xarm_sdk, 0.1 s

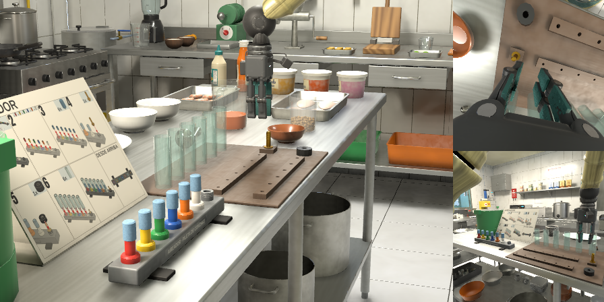R 583 -632 1010, -1 2 -100, 39 92 1, 32. Base. Camera 803 1325 1388, -6 -97 -24, -100 7 -1
arm.set_servo_cartesian([583.4, -631.8, 1010.4, 179.3, -0.6, 156.8])
arm.set_gripper_position(243)
base.move(0.0, 0.0, 0.0)

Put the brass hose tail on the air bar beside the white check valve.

arm.set_servo_cartesian([572.5, -663.3, 993.0, 179.8, -0.7, 156.7])
base.move(0.1, 0.1, 0.0)
